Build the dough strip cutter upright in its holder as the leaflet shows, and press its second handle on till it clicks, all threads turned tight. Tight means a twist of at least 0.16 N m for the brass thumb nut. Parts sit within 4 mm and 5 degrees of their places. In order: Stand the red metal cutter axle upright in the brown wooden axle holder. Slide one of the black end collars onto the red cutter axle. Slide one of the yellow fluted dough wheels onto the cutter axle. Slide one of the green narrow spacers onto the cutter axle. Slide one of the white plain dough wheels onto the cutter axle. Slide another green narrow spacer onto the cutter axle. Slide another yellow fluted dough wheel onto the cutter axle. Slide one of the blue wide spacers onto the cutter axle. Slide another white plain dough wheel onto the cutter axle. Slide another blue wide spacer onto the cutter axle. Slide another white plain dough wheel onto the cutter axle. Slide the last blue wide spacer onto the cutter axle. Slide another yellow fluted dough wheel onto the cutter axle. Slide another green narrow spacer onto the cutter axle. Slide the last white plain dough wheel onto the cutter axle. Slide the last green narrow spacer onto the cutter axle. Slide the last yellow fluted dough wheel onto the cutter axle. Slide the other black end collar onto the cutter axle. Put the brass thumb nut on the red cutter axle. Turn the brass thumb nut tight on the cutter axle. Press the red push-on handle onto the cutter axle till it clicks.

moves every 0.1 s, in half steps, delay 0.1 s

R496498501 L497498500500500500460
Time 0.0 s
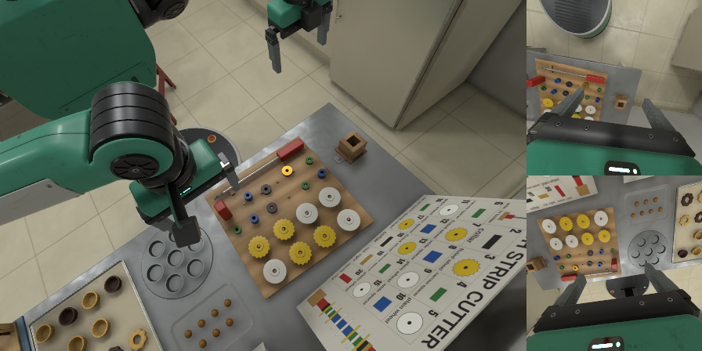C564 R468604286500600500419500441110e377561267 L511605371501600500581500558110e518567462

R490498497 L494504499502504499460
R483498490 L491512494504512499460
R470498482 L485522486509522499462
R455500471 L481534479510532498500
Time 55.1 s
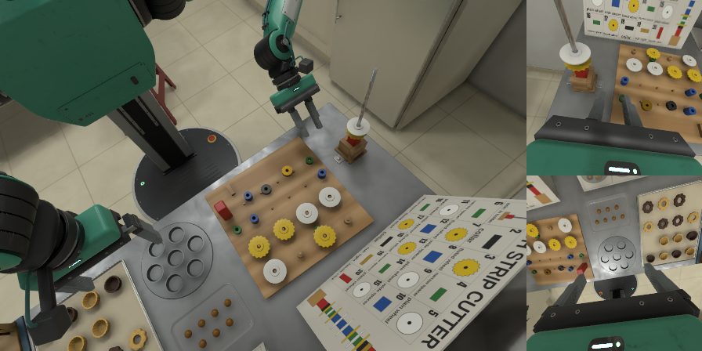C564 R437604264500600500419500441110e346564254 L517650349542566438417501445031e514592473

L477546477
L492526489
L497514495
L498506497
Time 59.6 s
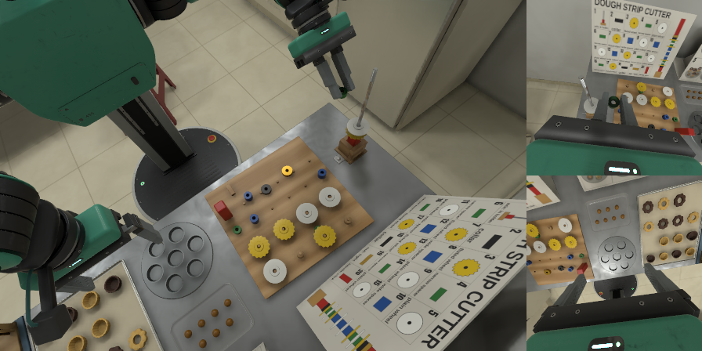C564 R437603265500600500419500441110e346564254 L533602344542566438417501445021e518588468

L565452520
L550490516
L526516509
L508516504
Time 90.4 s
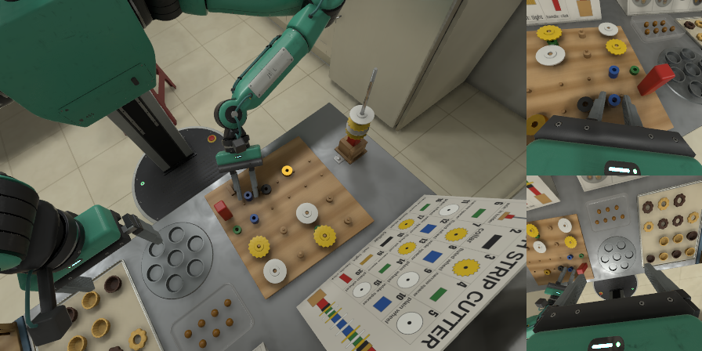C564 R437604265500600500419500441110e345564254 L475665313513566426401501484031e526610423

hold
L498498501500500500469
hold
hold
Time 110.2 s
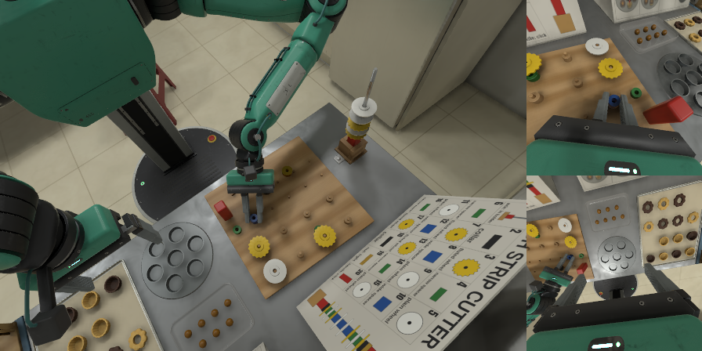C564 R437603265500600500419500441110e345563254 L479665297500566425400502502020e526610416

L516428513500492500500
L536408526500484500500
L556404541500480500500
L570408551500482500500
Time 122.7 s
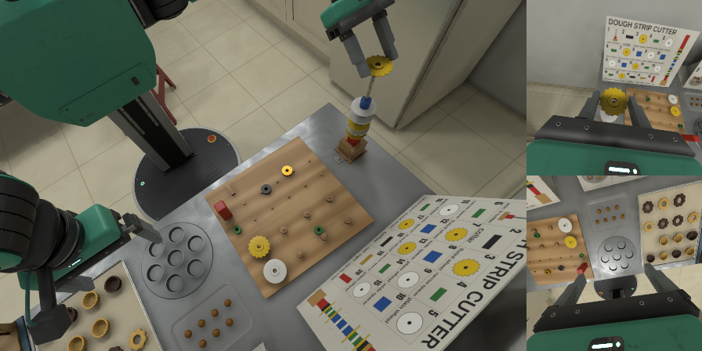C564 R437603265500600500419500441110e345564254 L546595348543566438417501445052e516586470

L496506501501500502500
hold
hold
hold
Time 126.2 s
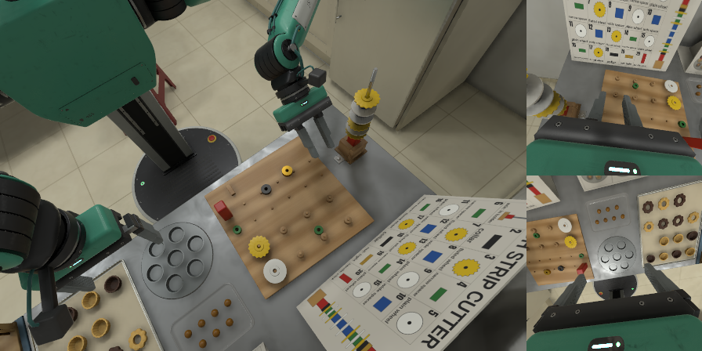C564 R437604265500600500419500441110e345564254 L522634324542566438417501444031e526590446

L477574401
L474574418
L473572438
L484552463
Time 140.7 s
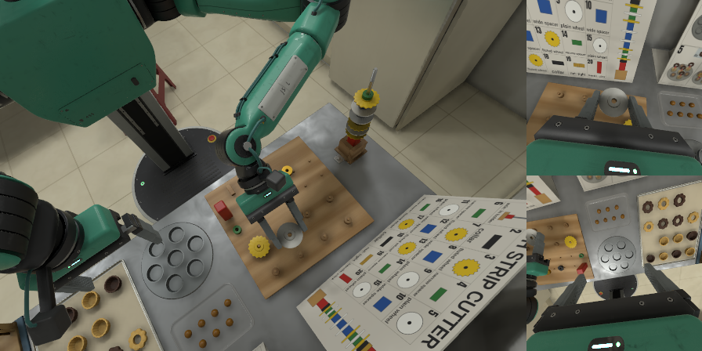C564 R437603265500600500419500441110e345564254 L505637284542566438417501445052e526592398

L554424584
L554424584
L555424586
L555422586
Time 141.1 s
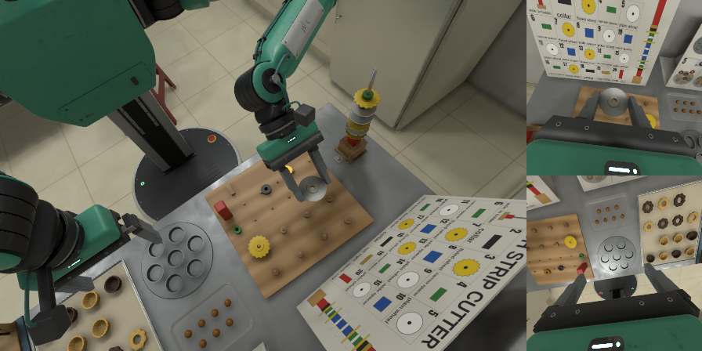C564 R437603265500600500419500441110e345564254 L517621303542566438417501445052e528584422

L554422584
L554422584
L554422584
L554428587499500498500
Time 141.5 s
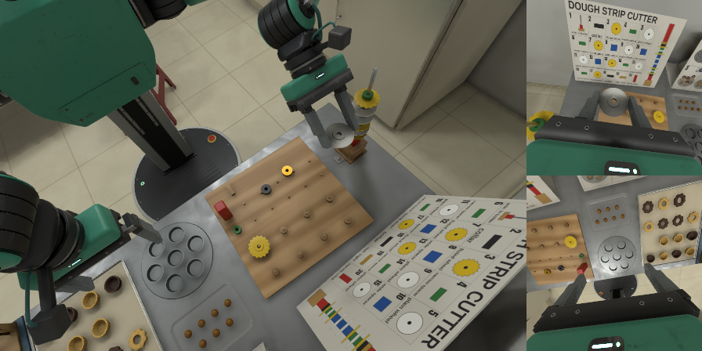C564 R437603265500600500419500441110e345564254 L529604322542566438417501445052e526581445

L555434589
L554456584
L549482576
L530508550
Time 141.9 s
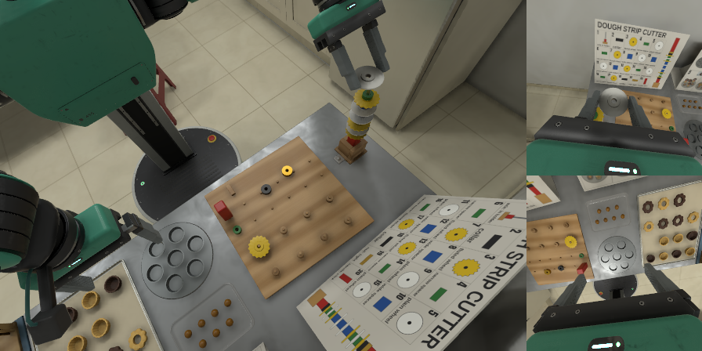C564 R437603265500600500419500441110e345564254 L541591341542566437417501445052e519583463

L513520522
L502514506
hold
L497498500
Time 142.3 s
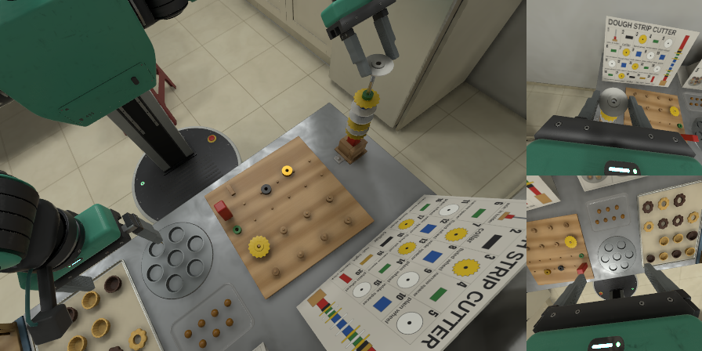C564 R437603265500600500419500441110e345564254 L546594348542566438417501445052e516586470

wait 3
L496498501
L494498499
hold
hold
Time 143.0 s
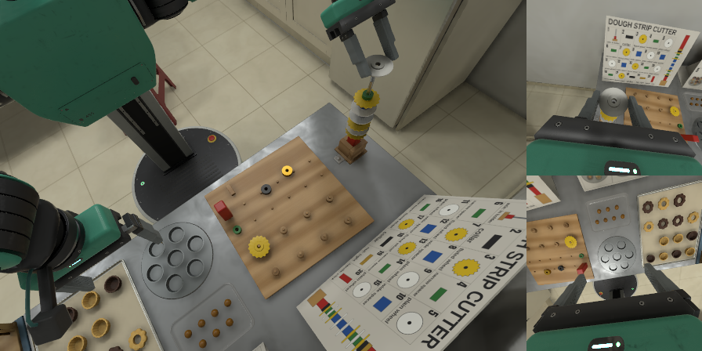C564 R437603265500600500419500441110e345564254 L546595348542566438417501445052e516586470

hold
L496498501
L496504501
L497508502
L498508501503500500500
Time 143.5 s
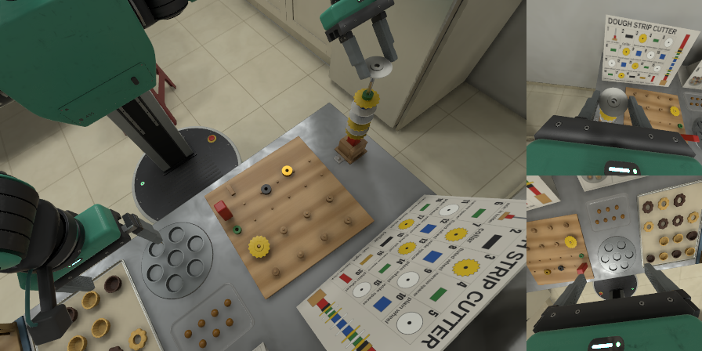C564 R437603265500600500419500441110e345564254 L546596348542566438417501445052e516586470

L497504500
L496500501500500500500
hold
hold
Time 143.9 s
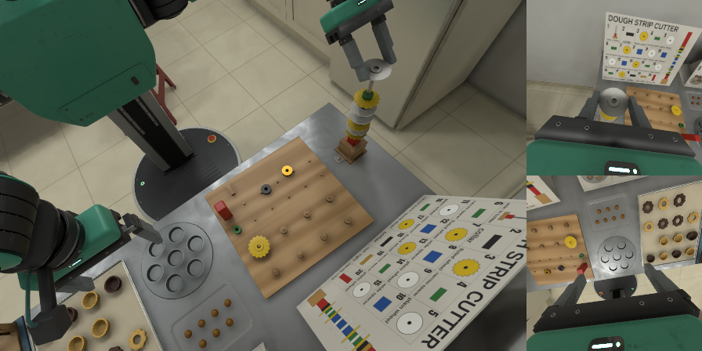C564 R437603265500600500419500441110e345564254 L546597348542567438417501445052e516586470

L497514500
L497534500
L498550501
L498556501
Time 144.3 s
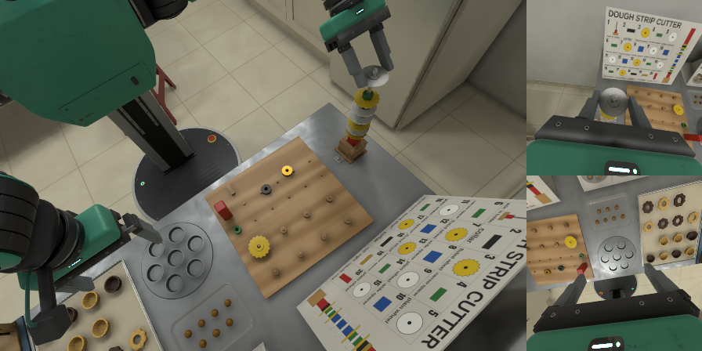C564 R437603265500600500419500441110e345564254 L546602348542567438417501445052e516587471

L498544501
L496526501
L496512501
L497504500500500500511
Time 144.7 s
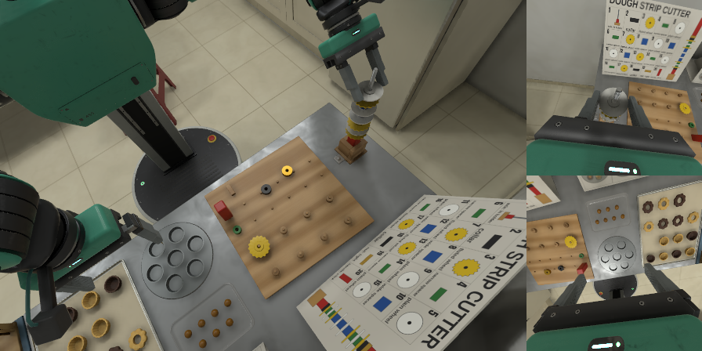C564 R437603265500600500419500441110e345564254 L546611348542567438417501445052e515588473

L498500501
hold
hold
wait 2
L486482515
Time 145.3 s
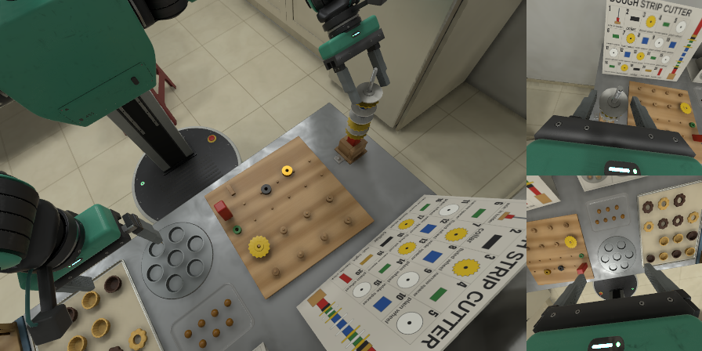C564 R437603265500600500419500441110e345564254 L546612348542567438417501445063e515588473

L471468528
L439468531507500503500
L407482521514500510468
L396514485519500513500
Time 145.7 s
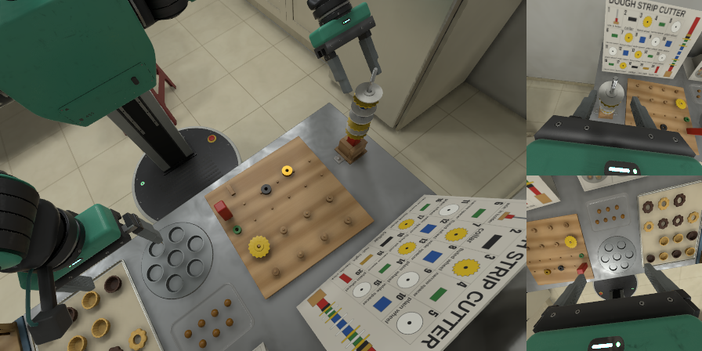C564 R437603265500600500419500441110e345564254 L539607352541568439417501445063e513588476

Re503502500 L397546448523500516500e550474404
L405564425527500518500
L415564418526500516500
L416568415523500516500
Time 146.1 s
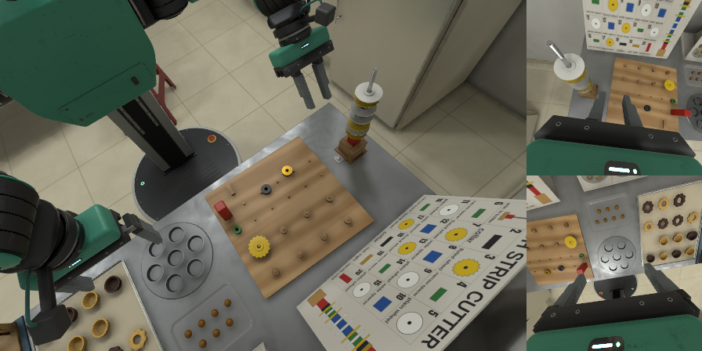C564 R437604264500600500419500441110e346564254 L518615343533581452417501445031e522584458

L417566417522500514500e529488350
L415566418523500516500e516490349
L417564417522500517500
L418564418520500515500
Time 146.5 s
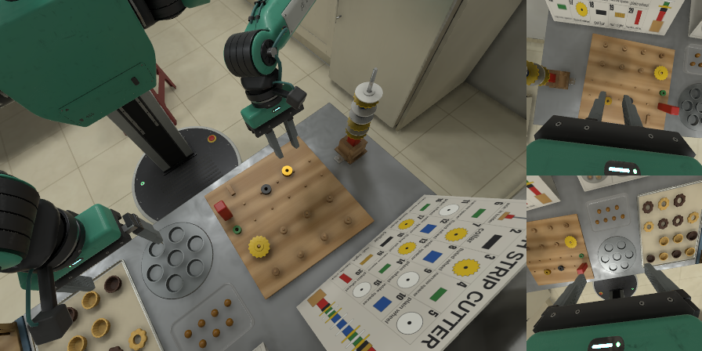C564 R437603265500600500419500441110e346564254 L500630324523592468417501445031e528581425

L417566417522500514500
L418564418523500516500
L418564418522500517500e458532363
L425560428519500513500e456532382
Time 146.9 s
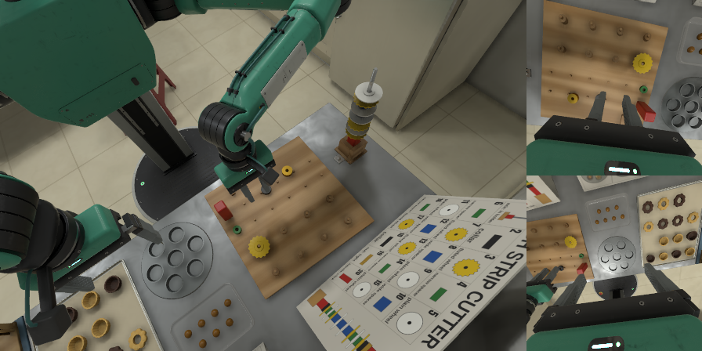C564 R437603265500600500419500441110e345564254 L483645305512598485417502444031e524585392

L433556440516500513500e455534405
L455542468511500509500e469530441
L478528493507500507500e486522476
L492514506
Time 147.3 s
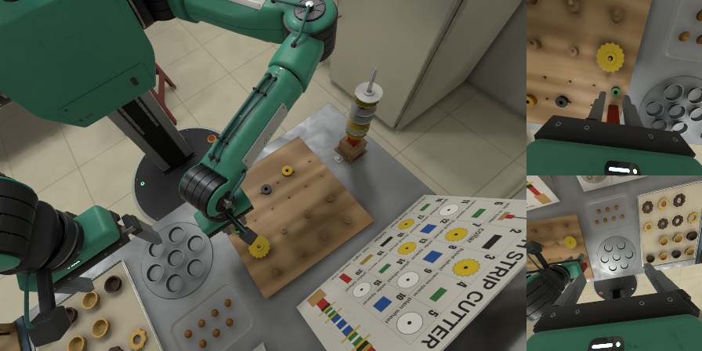C564 R437604264500600500419500441110e345564254 L469658292503600499417502444031e515592372

L498508504
L498504501
hold
hold
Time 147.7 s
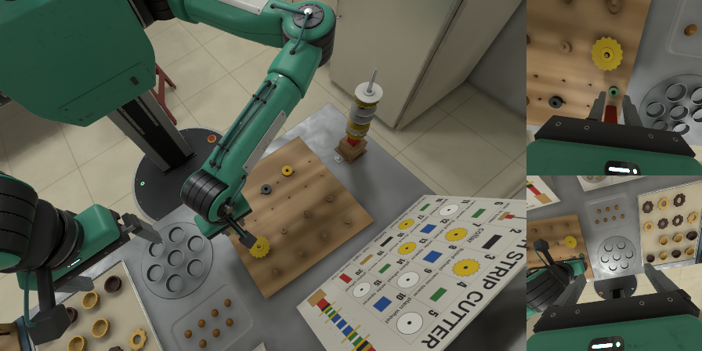C564 R437603265500600500419500441110e345564254 L468660293501600500417501444031e514593371

hold
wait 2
L500498503
L502498503
hold
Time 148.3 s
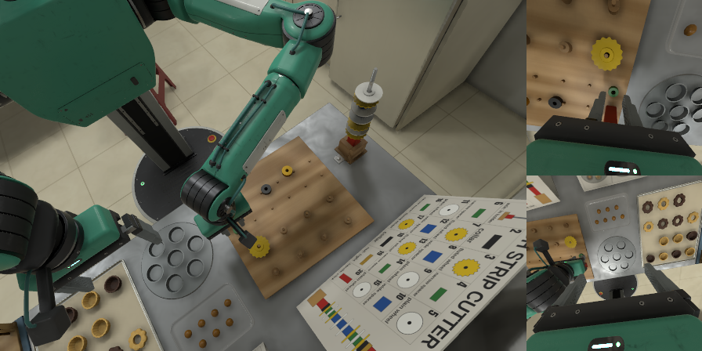C564 R437603264500600500419500441110e345564254 L468660293501600500417501444031e514593371

hold
hold
L500514503
L500530503500500497500
L500534503
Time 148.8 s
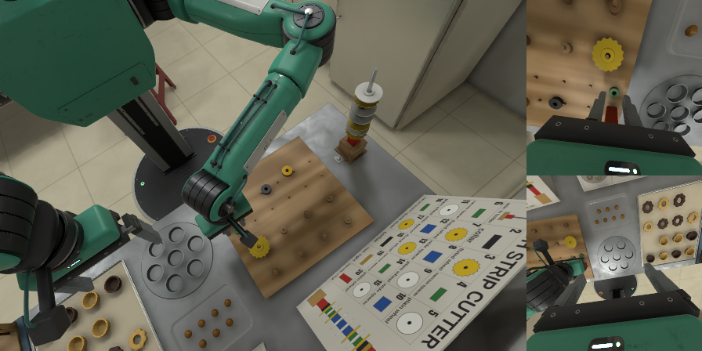C564 R437603264500600500419500441110e345564254 L469662293501600500417501444031e515594372

L498526501
L498514501
hold
hold
